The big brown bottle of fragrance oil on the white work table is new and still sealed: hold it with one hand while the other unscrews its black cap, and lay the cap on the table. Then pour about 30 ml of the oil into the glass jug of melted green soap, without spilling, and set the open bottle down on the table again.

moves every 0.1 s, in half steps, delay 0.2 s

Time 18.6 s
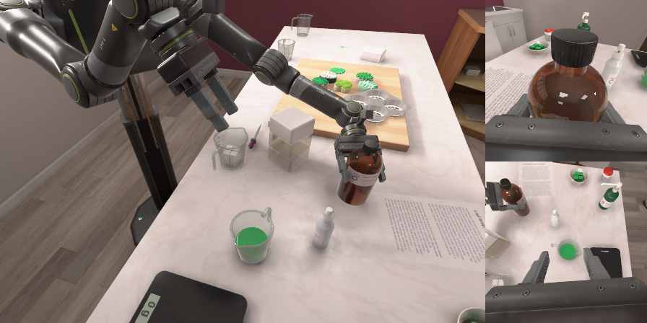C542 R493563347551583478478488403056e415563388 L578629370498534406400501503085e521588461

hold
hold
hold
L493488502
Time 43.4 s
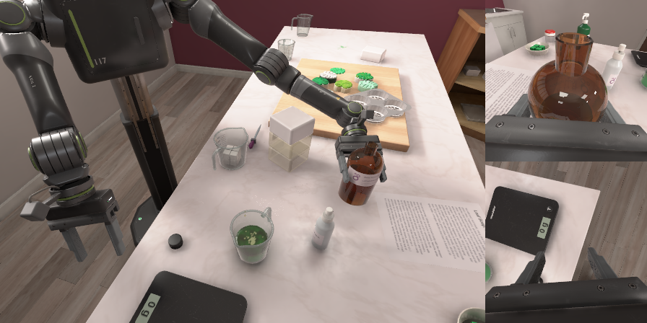C542 R427622317514592463401512492069e379607388 L578629370498533406400501503088e521587461

hold
hold
hold
hold
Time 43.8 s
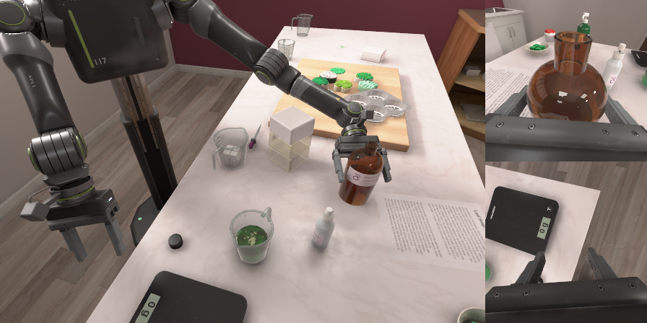C542 R427622317514592463401512492069e379607388 L578630370498533406400501503110e521587461

hold
L494492513502500501500
L493486523
L494478540
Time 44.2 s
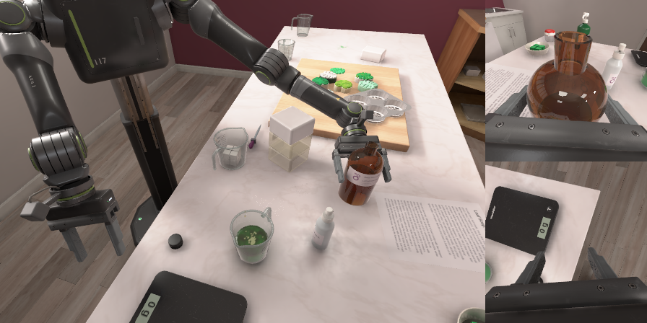C542 R427622317514592463401512492069e379607388 L578630371498534406400501503110e521588462

L494470559
L495460570
L495452570
L496446565
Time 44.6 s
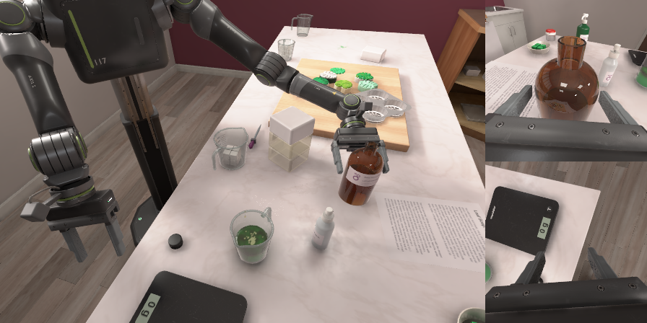C542 R427622317514592463401512492069e379607388 L578625380498535406400501502110e522596480

L497446558
L496450547
L495458539
L496470526
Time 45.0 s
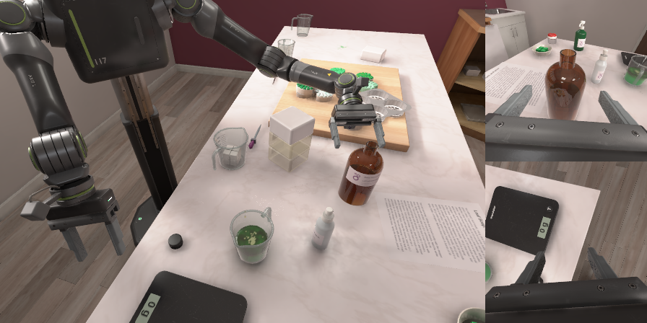C542 R427622317514592463401512492069e378607388 L579614394498534406400501502110e525594497

L497482516
L495490506
hold
hold
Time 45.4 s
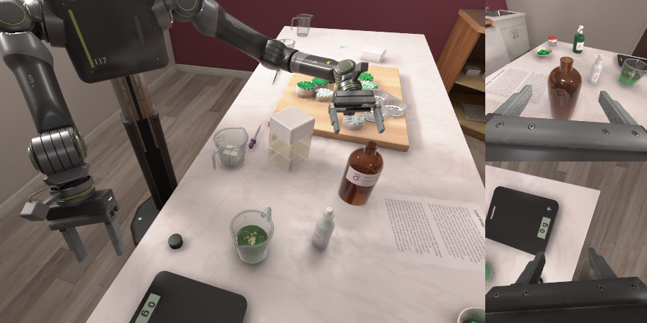C542 R427622317514592463401512492069e379607388 L578609399498534406400500503110e526592502

hold
hold
hold
L499496502
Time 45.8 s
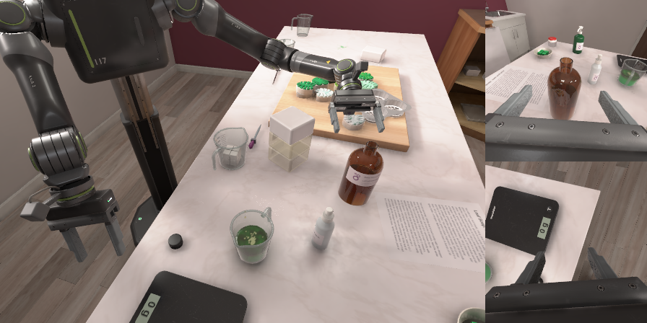C542 R427622317514592463401512492069e379607388 L578609399498534406400500503110e526592502

hold
hold
hold
hold
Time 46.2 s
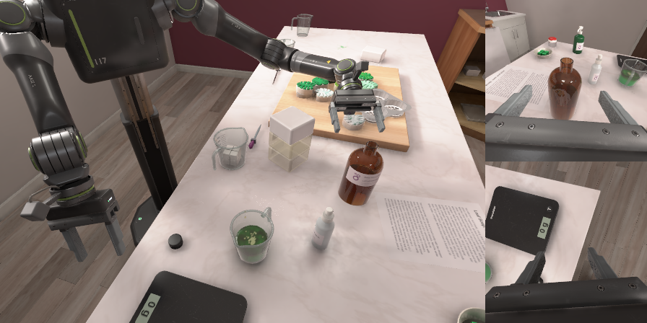C542 R427622317514592463401512492069e379607388 L579609399498534406400500503110e526592502

L496498502
hold
hold
hold
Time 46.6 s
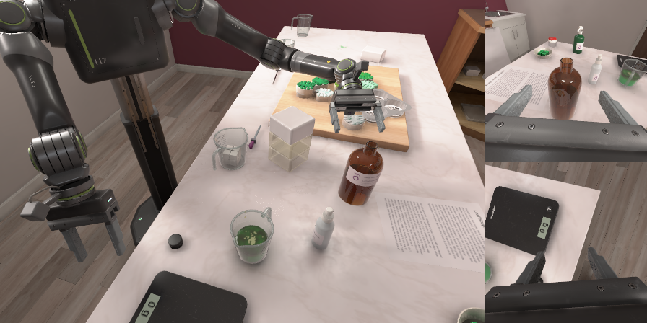C542 R427622317514592463401512492069e379607388 L579609399498534406400501503110e526592502

hold
hold
hold
hold
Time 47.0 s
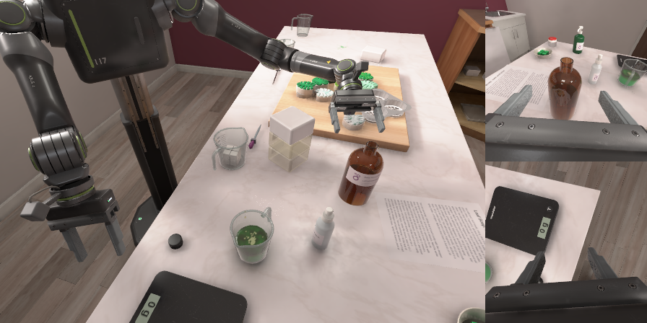C542 R427622317514592463401512492069e379607388 L579609399498534406400500503110e526592502

hold
hold
hold
hold
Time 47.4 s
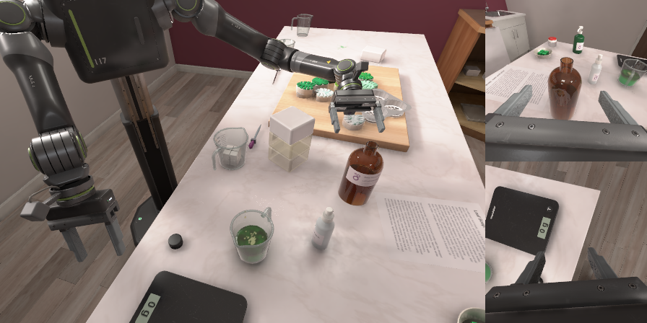C542 R427622317514592463401512492069e379607388 L579609399498534406400500503110e526592502

done
